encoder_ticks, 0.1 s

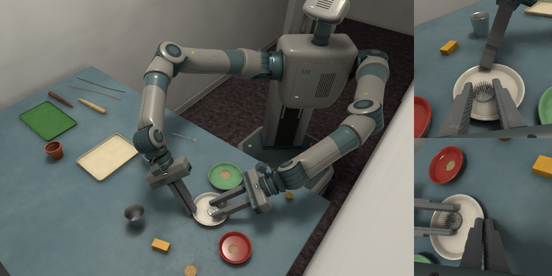R joints -45 121 28 73 150 -56 166, 691 -523 24, 39 45 -80, 8 -89 -46, 4. L joints 98 -22 -112 41 -20 27 -53, 691 -448 24, 14 -87 -47, -99 -16 0, 33. Torso joints 417. Camera 1180 -471 836, -70 0 -71, 1 100 -1
1536,3420,2367,2882,3756,1409,3939,4,3163,1798,776,2511,1816,2353,1447,33,417

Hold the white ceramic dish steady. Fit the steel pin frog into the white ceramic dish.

1535,3421,2367,2881,3756,1408,3940,0,3163,1797,776,2510,1816,2354,1447,47,417
